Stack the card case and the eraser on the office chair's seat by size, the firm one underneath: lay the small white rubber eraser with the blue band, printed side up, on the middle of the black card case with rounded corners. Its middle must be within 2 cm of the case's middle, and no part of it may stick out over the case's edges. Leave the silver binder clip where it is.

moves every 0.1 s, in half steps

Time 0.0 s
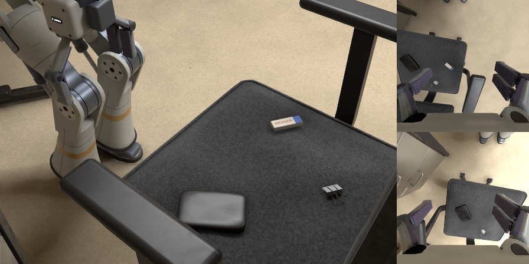C545 R455611392500600500552500586120e398523373 L520594455500600500551500586120e510507515

hold
R498508501e508492504 L498508501e491496491
R498524501501500502500e524480512 L498524501501500502500e476494478
R498538501e535478521 L498542501e468502469
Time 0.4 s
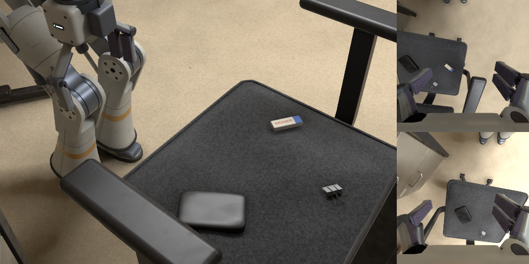C545 R455615392500600501552499586120e400521375 L520598455499600501551500586120e508506513

R499548498e544480527 L500550500e467512467
R499552498e548486529 L502552499e469518468
R502548499e529512516 L502546499e473520473
R502542499e501544494 L500542500e475522476
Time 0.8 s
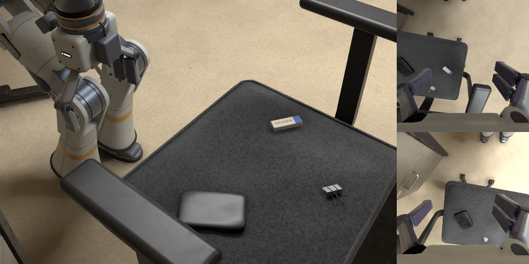C545 R455625392500600501552499586120e409519379 L520608455499600500551500586120e502510507

R500532500e481556484 L500532500e473518480
R502518499499500498500e479544488 L502516499499500498500e471510484
Le479500491
hold
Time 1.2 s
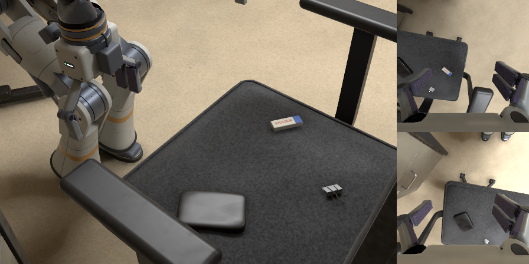C545 R455628392500600500552500586120e405528377 L520611455500600500551500586120e497512503

L500500500
hold
hold
R511502505500500500460e506512495
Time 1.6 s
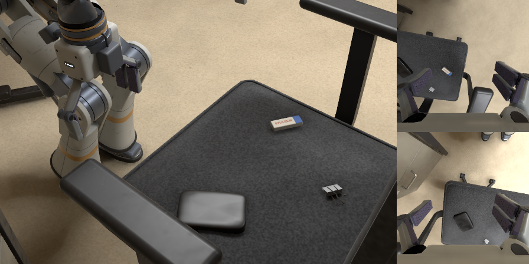C545 R456628392500600500551500586120e405528377 L520611455500600500551500586120e496512503

R527506510500498500460e519522492
R547510518499492498460e536530491
R565514522499486496500e554526500
R583518529501476494500e574522511
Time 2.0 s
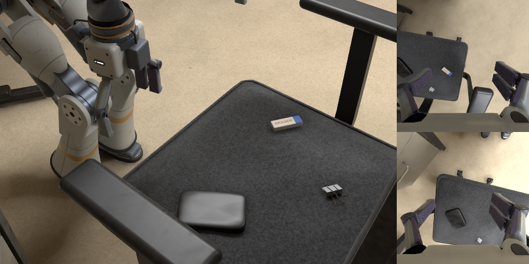C545 R466631396501600500545500589100e413533376 L520611455500600500551500586120e496512503

R597522536500468493460e590520522
R604522538499464491464e591524528
R602524540500464490500
R604526538500466490500
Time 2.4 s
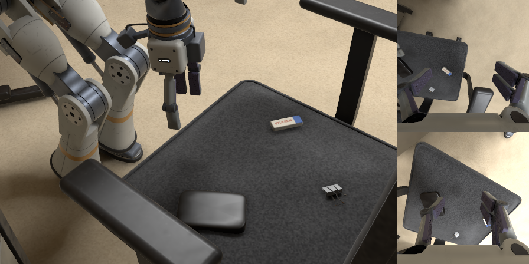C545 R487636404505600500522499598069e432538382 L520611455500600500551500586120e496512503

R604528538499464491500
R603528537499464491500
R603530537500464490500
R603534537500464490500
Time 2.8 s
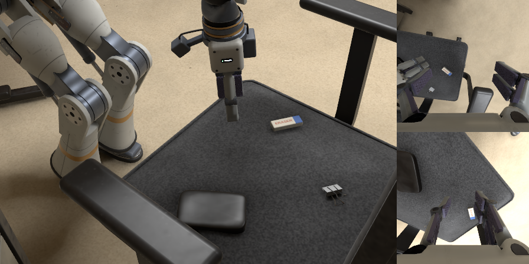C545 R509642411508600502496498600052e448547391 L520611455500600500551500586120e496512503

R600538536499466491500
R592538532497470490500
R583538529499474491500
R566536524498484494500
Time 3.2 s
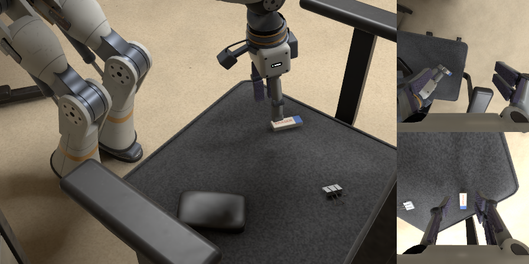C545 R527650418511599504476498597052e460561404 L520611455500600500551500586120e496512503

R552534517
R535526511
R524520505
hold
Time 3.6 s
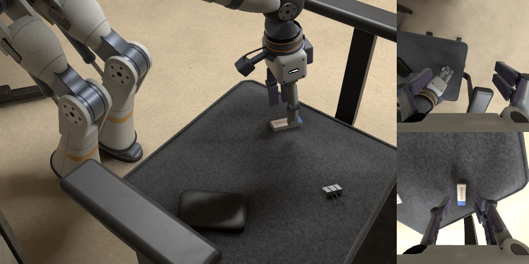C545 R533655420512599504475499597052e464571415 L520611455500600500551500586120e496512503

hold
R502500499
hold
hold
R500508497
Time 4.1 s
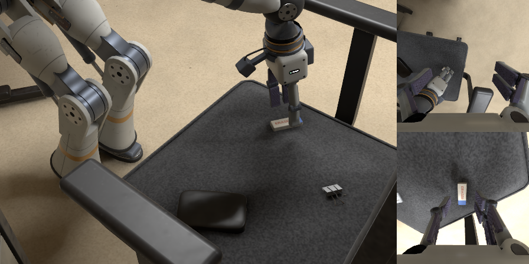C545 R533655420513599504475500597052e464571415 L520611455500600500551500586120e496512503

R501514494
R499520496
R499522496499502498500
R499522498
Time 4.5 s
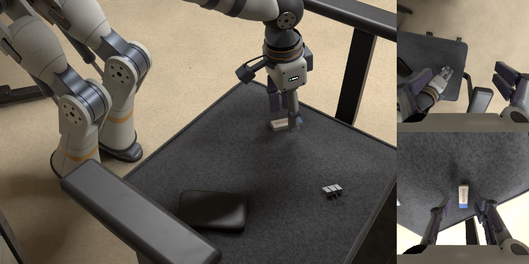C545 R533659419513599503475500597052e464575416 L520611455500600500551500586120e496512503

R502516499
hold
hold
hold
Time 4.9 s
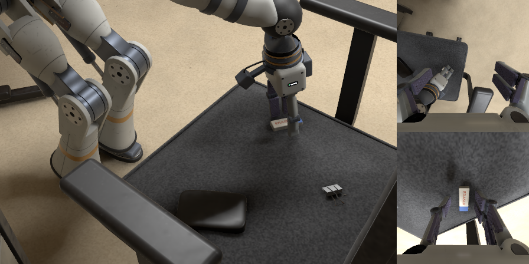C545 R533661419513599503476500597052e464576418 L520611455500600500551500586120e496512503

R500500500500500500460
R500500500500500500460
R500500500502500499460
hold
hold
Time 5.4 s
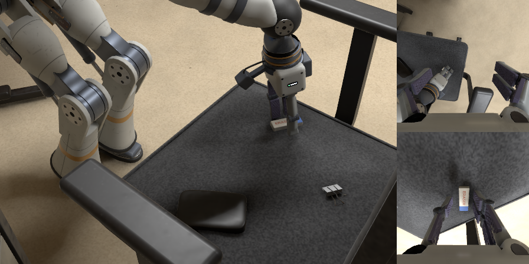C545 R533661419514599504476500597034e464576417 L520611455500600500551500586120e496512503

R500500500500500500460
R500500500498500501478
hold
hold
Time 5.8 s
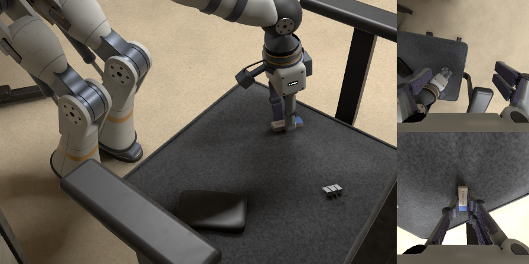C545 R533661419513599503476500597019e464576417 L520611455500600500551500586120e496512503

hold
R499492498
R496478495
R487464482500502500500
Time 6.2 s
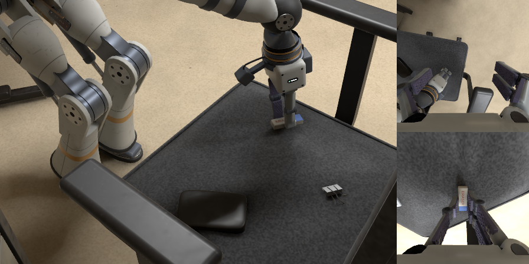C545 R533658419514599503476501597019e464574416 L520611455500600500551500586120e496512503

R475458466501506502500
R461460446503510500500e467450427
R449464429501516502500e458454422
R441474422501518502500e451462425
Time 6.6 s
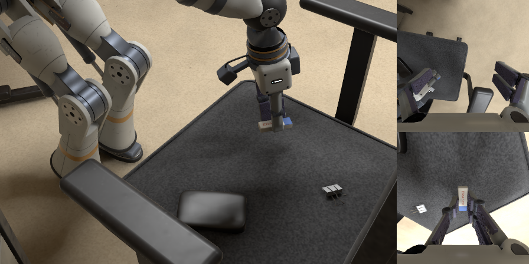C545 R524650407514599502485501599019e458563401 L520611455500600500551500586120e497512503

R439484416501518502500
R438492414501520502500
R438496414501520502500
R438500414500520503500
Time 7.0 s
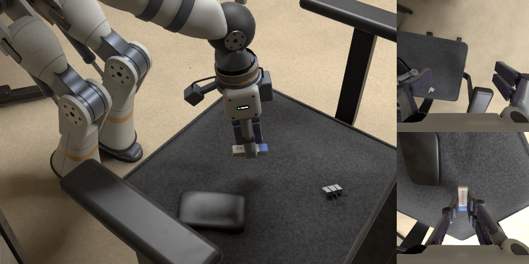C545 R511649389515599501498500600019e447557388 L520611455500600500551500586120e497512503

R440504417500518503500e448496459
R443508425498516501500e450504462
R452510433500514500500
R460512445500510500500
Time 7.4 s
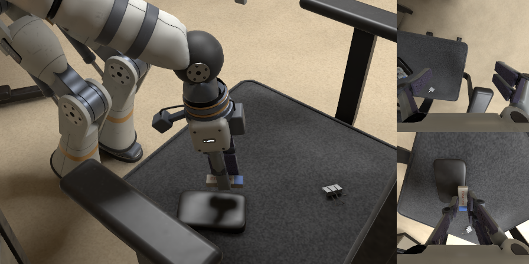C545 R500650374514599499510500600019e436557381 L520611455500600500551500586120e496512503

R468512456500506500500
R479510471498504501500
R486508481
hold
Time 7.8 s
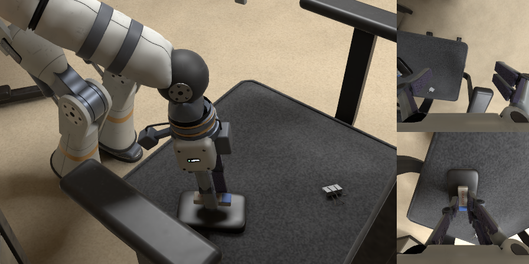C545 R496652368514599498512500599019e433558378 L520611455500600500551500586120e496512503

R498502497
hold
hold
R499510498
R500518497
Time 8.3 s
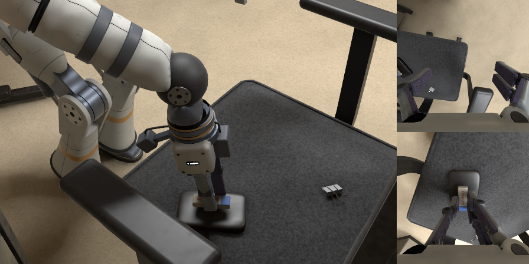C545 R496654368514599498512500599019e433559378 L520611455500600500551500586120e496512503

R500522497
R499518498
R500510500
hold
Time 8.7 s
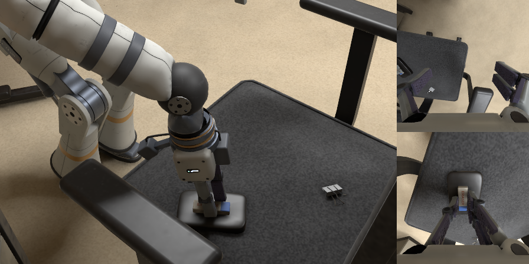C545 R496657368513599498512500599019e434561379 L520611455500600500551500586120e496512503

R500502500
hold
hold
R500502500500500500533
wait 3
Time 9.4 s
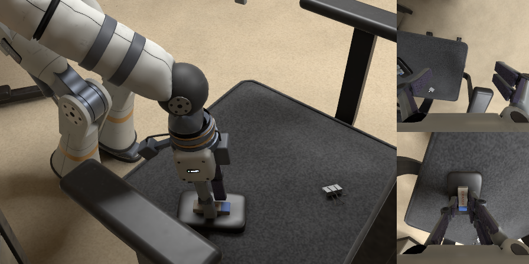C545 R496657368513599498512500599032e434561379 L520611455500600500551500586120e496512503

hold
hold
R500494500
R500482500
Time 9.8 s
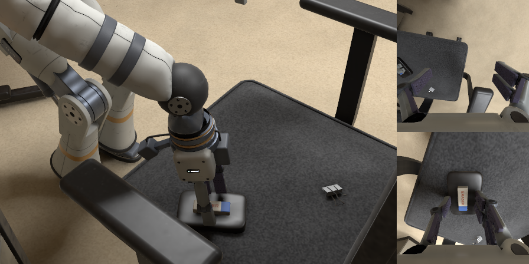C545 R496656368514599498512500599052e433560379 L520611455500600500551500586120e496512503

R498464501501500502500
R495444504501500504500
R489428508501500509500
R481412514502500513500e482452496
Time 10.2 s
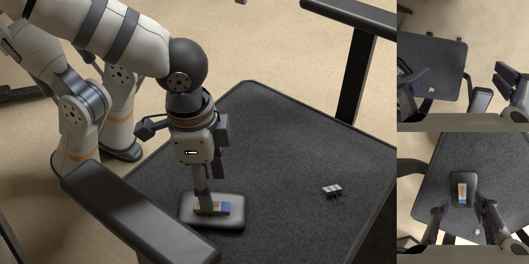C545 R495646369511599498512500599052e432554378 L520611455500600500551500586120e496512503

R473412517502500516500
R471422521502500516500
R474444519502500513500
R481462514
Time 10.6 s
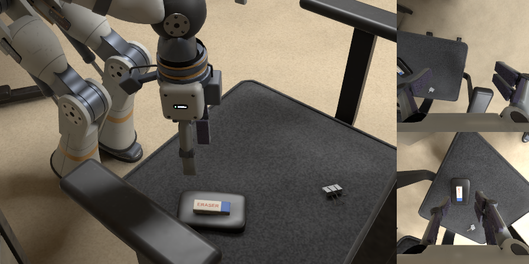C545 R489630372502600499512501599052e427544378 L520611455500600500551500586120e497512503

R487478509
R494490505502500503500
R498498501
hold
